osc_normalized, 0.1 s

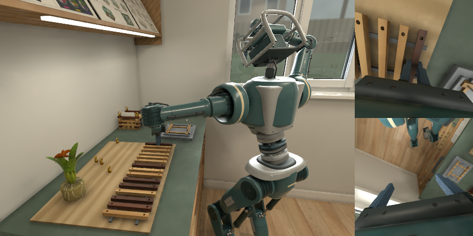R 302 -183 457, 0 0 -100, 0 100 0, 110. L 388 411 30, 0 0 -100, 83 -56 0, 15. Base. Camera -574 776 550, 84 -43 -34, -46 -89 -2

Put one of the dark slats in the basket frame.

[0.000, 0.000, 0.000, 0.000, 0.000, 0.000, -1.00, 0.001, 0.000, 0.007, 0.000, 0.000, 0.000, 1.00, 0.000, 0.000, 0.000]
